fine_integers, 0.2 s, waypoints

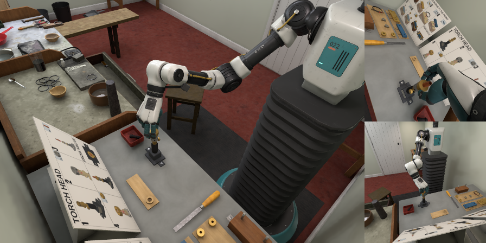R 563 -304 163, -1 -1 -100, 82 57 -1, 27, tips 16 26 124, 24 68 125, 6 68 125, -10 43 56, -22 42 51. Base. Camera 888 203 828, -47 -52 -71, -78 63 6
56303,-30449,16254,-14499,-27810,149,2724,1577,2578,12427,2384,6813,12535,590,6792,12502,-1006,4281,5598,-2192,4182,5057,0,0,0

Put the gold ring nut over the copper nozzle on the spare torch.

56280,-30338,16110,-20932,-23421,168,1238,1775,3945,12119,2274,6118,12341,626,6154,12306,-1019,4305,5592,-2121,4098,5110,-6,12,-1
